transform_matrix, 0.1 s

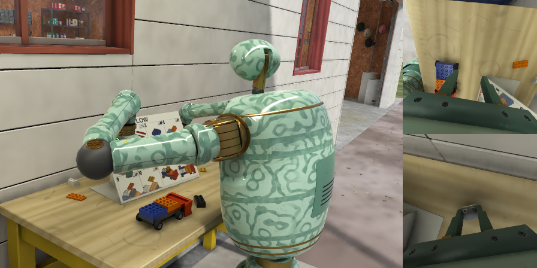R 683 -322 49, 31 14 -94, 43 -90 1, 31. L 428 259 166, 1 0 -100, 99 -16 1, 52. Base. Camera -370 1082 590, 52 -82 -25, -83 -55 8
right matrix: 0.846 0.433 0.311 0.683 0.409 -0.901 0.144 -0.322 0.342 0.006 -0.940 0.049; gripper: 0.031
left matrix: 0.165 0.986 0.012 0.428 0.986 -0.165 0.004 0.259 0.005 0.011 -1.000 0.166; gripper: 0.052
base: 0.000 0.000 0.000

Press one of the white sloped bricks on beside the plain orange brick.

right matrix: 0.846 0.433 0.311 0.683 0.409 -0.901 0.143 -0.322 0.342 0.006 -0.940 0.049; gripper: 0.018
left matrix: 0.164 0.986 0.011 0.429 0.986 -0.165 0.003 0.259 0.005 0.011 -1.000 0.165
base: 0.000 0.040 -0.117
